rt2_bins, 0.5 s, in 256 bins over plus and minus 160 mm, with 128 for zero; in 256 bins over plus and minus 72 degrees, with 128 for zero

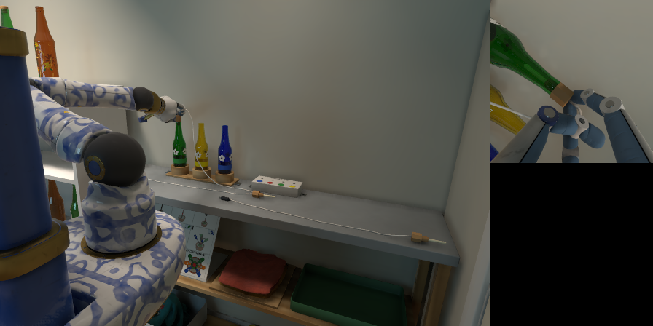R 639 240 247, 95 11 -31, 30 5 95, 13, tips 0 28 102, 8 3 146, -7 2 146. Base. Camera -408 -462 424, 89 36 -28, 38 -92 2

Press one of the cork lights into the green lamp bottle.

0 128 128 120 128 128 128 235 128 128 128 128 129 130 128 127 128 128 128 128
